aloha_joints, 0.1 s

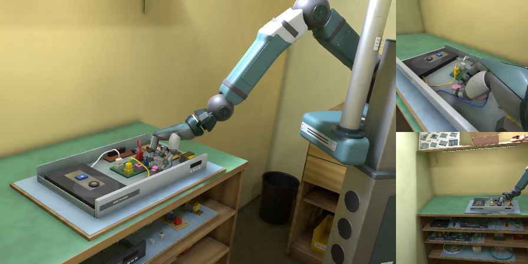R joints -88 48 99 -19 47, 46 678 47, -43 39 -81, 61 79 5, 4, tips 15 33 125, 16 59 126, 7 44 69. Torso joints 618. Base. Camera -882 891 490, 89 -31 -33, -29 -95 10
[-1.539, 0.840, 1.728, -0.328, 0.829, 0.04, 0.015, 0.033, 0.125, 0.016, 0.059, 0.126, 0.007, 0.044, 0.069, 0.618, 0.000, 0.000, 0.000]

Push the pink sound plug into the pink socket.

[-1.537, 0.817, 1.699, -0.256, 0.671, 0.00, 0.015, 0.038, 0.124, 0.017, 0.053, 0.124, 0.007, 0.044, 0.069, 0.618, 0.000, 0.000, 0.000]
